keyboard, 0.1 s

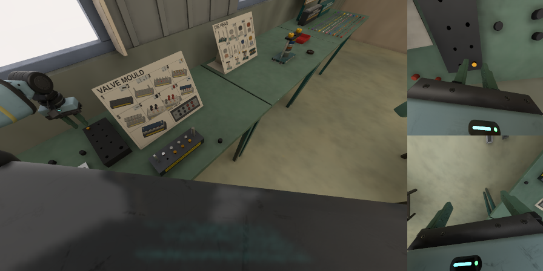R 421 172 169, 0 100 0, -99 0 11, 110. L -554 473 387, 0 100 -1, -92 0 -39, 30. Base. Head 6 55. Camera 573, 0 82 57, 100 0 0

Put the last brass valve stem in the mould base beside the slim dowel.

L> a2 f8 w2
